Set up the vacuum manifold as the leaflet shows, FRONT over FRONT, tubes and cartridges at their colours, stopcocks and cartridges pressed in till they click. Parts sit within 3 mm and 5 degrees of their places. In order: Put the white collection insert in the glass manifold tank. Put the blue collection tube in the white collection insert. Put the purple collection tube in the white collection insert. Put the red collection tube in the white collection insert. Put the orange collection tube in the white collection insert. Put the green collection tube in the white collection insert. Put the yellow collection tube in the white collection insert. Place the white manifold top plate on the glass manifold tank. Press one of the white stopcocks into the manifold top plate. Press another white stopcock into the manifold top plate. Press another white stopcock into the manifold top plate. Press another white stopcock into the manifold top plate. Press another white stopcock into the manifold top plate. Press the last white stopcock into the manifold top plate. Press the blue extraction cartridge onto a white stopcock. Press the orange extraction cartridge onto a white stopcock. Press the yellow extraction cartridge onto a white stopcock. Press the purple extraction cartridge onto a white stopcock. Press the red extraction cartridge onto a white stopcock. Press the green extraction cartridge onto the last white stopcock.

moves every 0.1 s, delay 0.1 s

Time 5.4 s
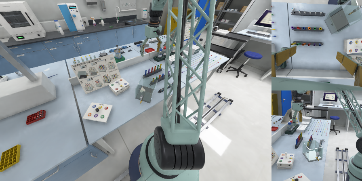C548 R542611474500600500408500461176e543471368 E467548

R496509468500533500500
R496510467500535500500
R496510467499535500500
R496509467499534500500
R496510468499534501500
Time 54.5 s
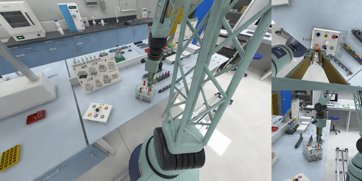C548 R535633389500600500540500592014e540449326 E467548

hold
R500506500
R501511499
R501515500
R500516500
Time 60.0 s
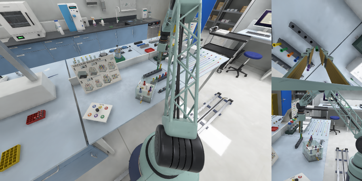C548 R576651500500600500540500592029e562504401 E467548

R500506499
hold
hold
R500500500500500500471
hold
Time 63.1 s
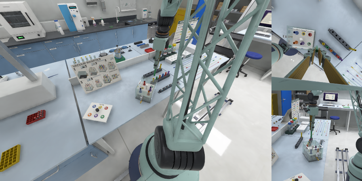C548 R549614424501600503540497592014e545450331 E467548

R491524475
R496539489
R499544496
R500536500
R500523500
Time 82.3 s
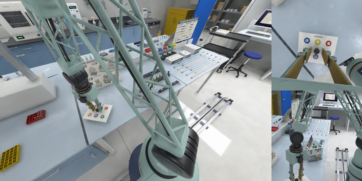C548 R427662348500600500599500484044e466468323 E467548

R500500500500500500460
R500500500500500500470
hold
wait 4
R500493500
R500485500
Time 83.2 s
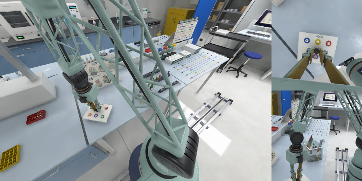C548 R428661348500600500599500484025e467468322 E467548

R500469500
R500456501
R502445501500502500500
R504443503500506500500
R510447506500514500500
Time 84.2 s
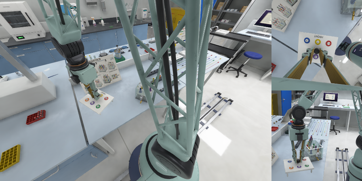C548 R438624353499600500579501438025e500449307 E467548

R527498516500537499500
R528499515500536498500
R528499515501536498500
R528499515501537499500
R528499515501537499500
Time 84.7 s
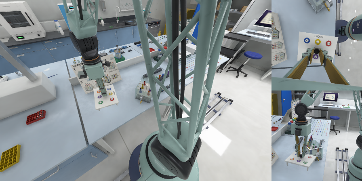C548 R452623361499600500524500403025e508448309 E467548

R528499515500537499500
R527499515500537498500
R527498515500537498500
R527499515501537498500
R528499515501537499500
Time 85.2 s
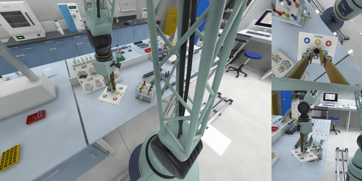C548 R466623369499600499459499409025e514447311 E467548

R528499515501536499500
R528499515501536498500
R527499516500537498500
R527499516500537498500
R528499515500537499500
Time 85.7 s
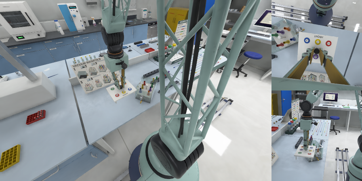C548 R480622377499600499411499454025e520447313 E467548

R528499515501537499500
R528498515501537498500
R527498515501536498500
R527499515501536498500
R528499515501537498500
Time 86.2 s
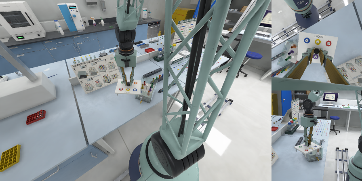C548 R494622384499600500402499518025e525446316 E467548

R528499515500537499500
R527499515500537499500
R527499516500537499500
R527499516501536498500
R528499516501536498500
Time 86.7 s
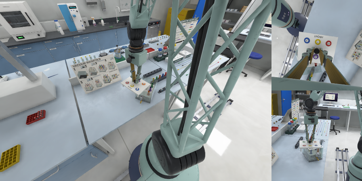C548 R508622392498600499434500575025e531447320 E467548

R528499515501537498500
R527499515500537499500
R527498516500537499500
R527498516501536498500
R527499514501535498500
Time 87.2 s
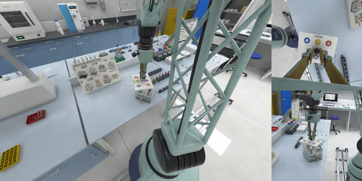C548 R522621400499600499495501600025e536448324 E467548

R523499513501531498500
R519499511500525499500
R512500507500516499500
R506502503501508499500
R502501501
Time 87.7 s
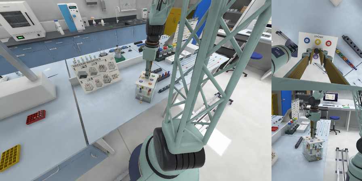C548 R532622405499600499538501592025e539449327 E467548

hold
R500499500
hold
hold
R500503500
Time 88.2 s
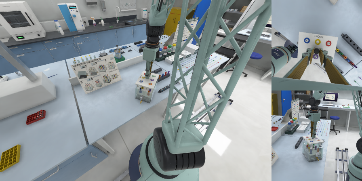C548 R532622405500600500539500592025e539449327 E467548

R500508499
R500513500
R500514500
R500514500
R500513500
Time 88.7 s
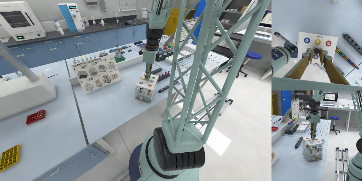C548 R532628405500600500539500592025e538451332 E467548

R500512499
R500512499
R500512500
R499510500
hold
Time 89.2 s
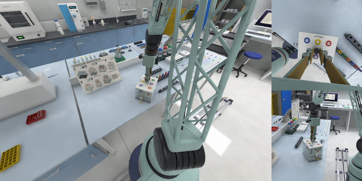C548 R532635405500600501539499592025e538453338 E467548

hold
R500499499
hold
R500501499499500500515
hold
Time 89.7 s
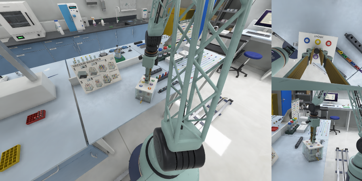C548 R532636405500600500539500592025e538454339 E467548

R500500499
hold
hold
hold
R500499500
R500494500
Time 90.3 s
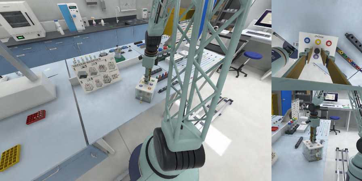C548 R532636405500600500539500592040e538454339 E467548

R500486500
R501477500500499500500
R502472500500497500488
R506479501500491500500
R510489503500483500500
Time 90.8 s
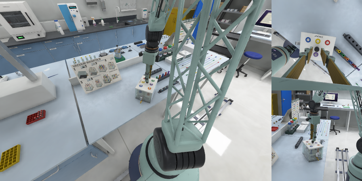C548 R533626405500600501536499593040e539450330 E467548

R515500504499474500500
R518504504499468500500
R520505505500465500500
R521506505500464499500
R521506504500464499500
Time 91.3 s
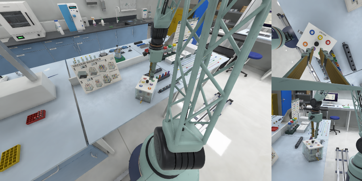C548 R541626408499600500486500599028e543451332 E467548

R521506505500464499500
R522505505501464499500
R521505505501464499500
R521506504500464499500
R521506505500463499500
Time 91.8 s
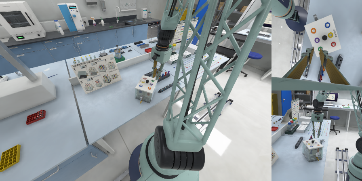C548 R552629410499600500429499570028e548453336 E467548

R521505505500463499500
R521505505501464499500
R521505505501464499500
R521506504501464499500
R521506505500464498500
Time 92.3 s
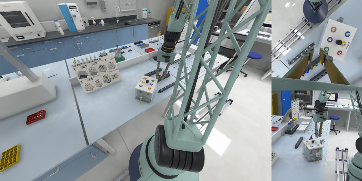C548 R563632412499600500401499512028e554455340 E467548

R521506505500464498500
R520506505501466499500
R518507504501470499500
R514516503500477499500
R509527502500484499500
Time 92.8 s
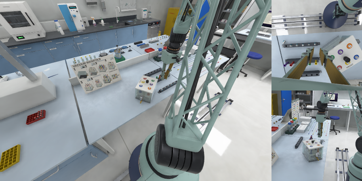C548 R573635415499600500411499454028e559458346 E467548

R505540501500492499500
R501549500
R499552501501500499500
R500547499
R500534499
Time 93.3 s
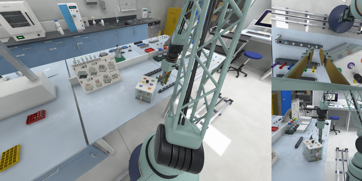C548 R574658415500600499417499444028e564470364 E467548

R500522500
R499509500
hold
R500500500
hold
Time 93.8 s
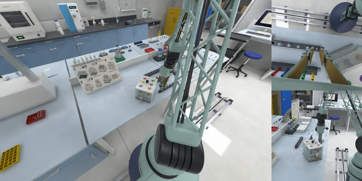C548 R574665415500600500417500445028e564473369 E467548

hold
hold
R500506499
R501512499
R501516499
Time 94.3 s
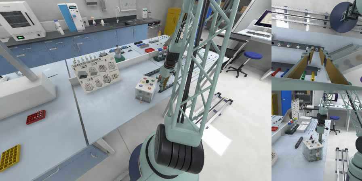C548 R574667415500600500417500445028e565473370 E467548

R502513499500500500472
R501508499
hold
hold
hold
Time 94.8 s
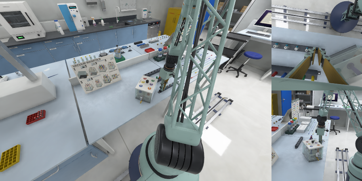C548 R575672415500600500417500445011e566477374 E467548

hold
R500499500
R500494501
R500486500
R500473500
R500461500
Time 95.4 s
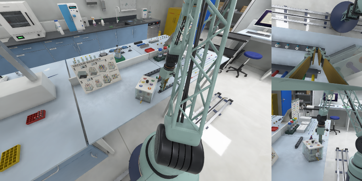C548 R575668415500600500417500445010e565473369 E467548

R500450500
R500446500
R500445500
R499448499499501500500
R495457499499506500500
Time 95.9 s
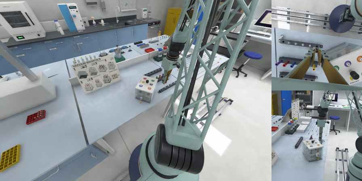C548 R575642415500600501417501445010e560458347 E467548

R490469497498513500500
R483482496498521500500
R478490493498528501500
R474494492499532501500
R473495491499534501500
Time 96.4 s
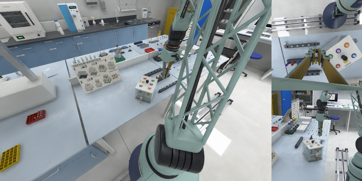C548 R567629412501600500403501476010e554454338 E467548

R472495491499535501500
R472495491499536501500
R472494491499536502500
R472494492499535502500
R473494492499535502500
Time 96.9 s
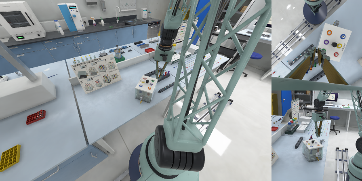C548 R553627408501600499408501538010e547451333 E467548

R472495492499535502500
R472495491499535503500
R472495491499535503500
R472494491499536503500
R472494491499536502500
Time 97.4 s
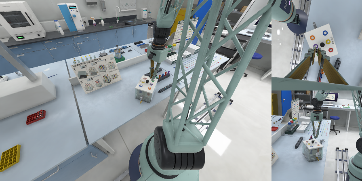C548 R540624404498600499443500582010e543450329 E467548

R472494491499535502500
R472495491500535503500
R472495491500535503500
R473495492500534503500
R477497494500530502500
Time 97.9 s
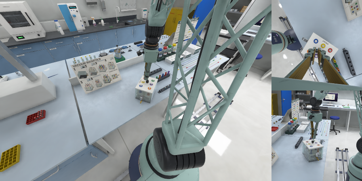C548 R524621399496600501509499600010e537447321 E467548

R482502495500523502500
R488514496500515502500
R494524498500508502500
R498525500
R500517500
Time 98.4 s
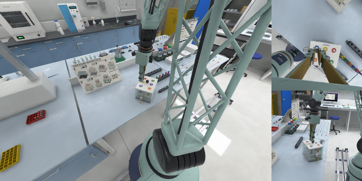C548 R517627397495600502539500592010e534449325 E467548

R500508499
hold
R500500500500500500500
hold
hold
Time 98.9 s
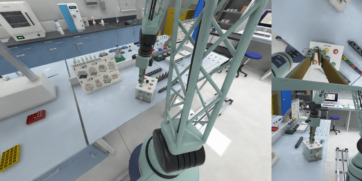C548 R517630397494600503539500592010e534449328 E467548

R499502501499500499500
R498505501
R498508501499500499500
R499508500
R500509500
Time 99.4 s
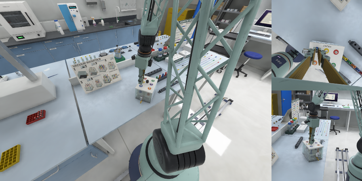C548 R517632397496600501539501592010e533451331 E467548

R500509500
R500508500
R500509500
R500510500
hold
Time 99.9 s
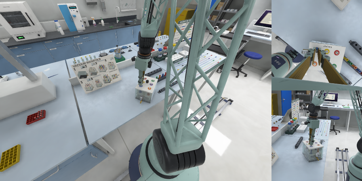C548 R517634397495600502539500592010e532451333 E467548

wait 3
R500505500
R500503500
R500500500
R500498500
R500497500
hold
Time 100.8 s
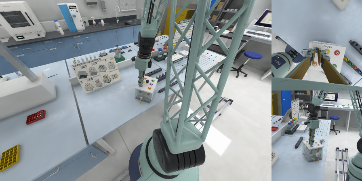C548 R517634397495600501539500592010e532451332 E467548

hold
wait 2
R500500500
R500502500500500499511
hold
hold
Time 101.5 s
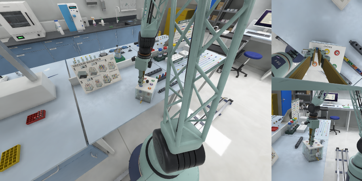C548 R517635397496600501539500592010e532451332 E467548

hold
R500499500
R500494500
R500487500
R503480500500497500500
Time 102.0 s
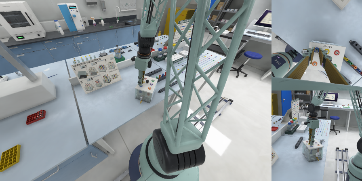C548 R517633397496600501539500592021e533450330 E467548

R507478502499493500506
R514485505499485500500
R521494508499477500500
R528502510500470499500
R532504511500467499500
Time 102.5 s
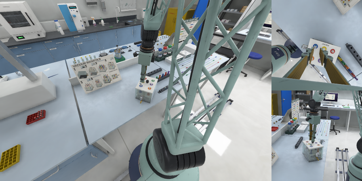C548 R524626399495600500515501599028e537449327 E467548

R533504512500465499500
R534504513500464498500
R533504512501464498500
R533504512501464498500
R534503512501465498500
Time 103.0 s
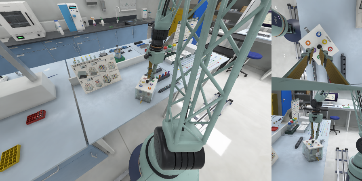C548 R540628405496600498453500588028e544452334 E467548

R534504512501465498500
R533504512502464498500
R534504512502464498500
R534503512502464498500
R534504512501465498500
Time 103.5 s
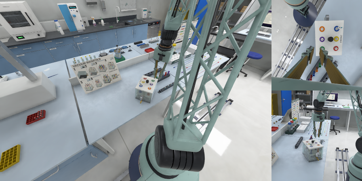C548 R556629411497600498412499548028e550454338 E467548

R533504512501465498500
R533504512501465498500
R534504512502464498500
R533504512502465498500
R530506510501468499500
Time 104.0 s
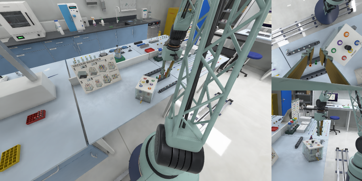C548 R575631418499600499402499480028e560457344 E467548

R526509509501472499500
R519521507501480498500
R511533504501488498500
R505546503501495498500
R502553500501498499500
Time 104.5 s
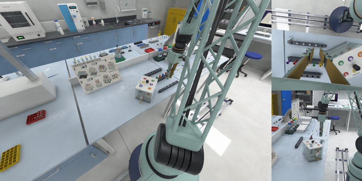C548 R585642421499600499416499445028e567464355 E467548

R500553500
R499547500
R499533499
R499521499
R500509500
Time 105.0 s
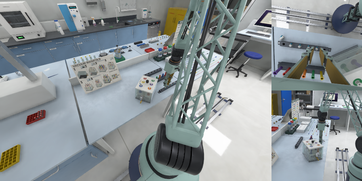C548 R585664421500600499417499444028e571475370 E467548

hold
hold
hold
hold
R500506500
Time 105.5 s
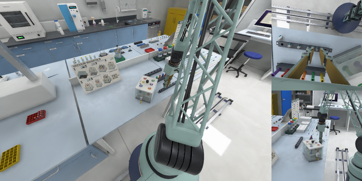C548 R585666421500600500417500444028e571475371 E467548

R500512500
R500516500
R500514499500500500472
R500508499
hold
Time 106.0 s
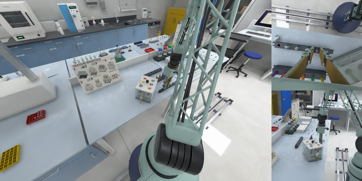C548 R585672421500600500417500444017e572479375 E467548

hold
hold
hold
R500499500
R500493500
R500485500
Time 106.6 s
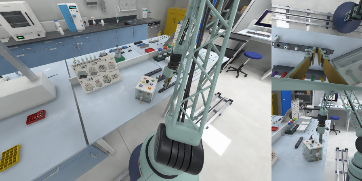C548 R585671421500600500417500444010e572479374 E467548

R500471500
R500458500
R500447500
R500444500
R499445500499501500500
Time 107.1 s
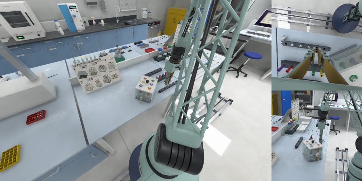C548 R585652421500600501417501444010e567466358 E467548

R497449500498504500500
R492461499498510500500
R486475498498517500500
R478487496499526500500
R472493495499532501500
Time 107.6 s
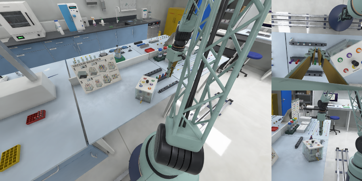C548 R581632420501600500408501460010e561458345 E467548

R469495495499535501500
R468495494499536501500
R468495494499537501500
R469495494499537502500
R469495494499537502500
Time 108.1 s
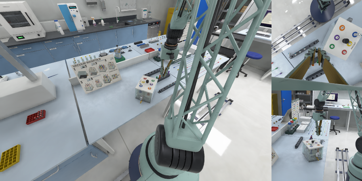C548 R565629418501600499403502523010e553455341 E467548

R469495494499537502500
R469495494499536502500
R469494495499536503500
R468494495499537503500
R468495494499537503500
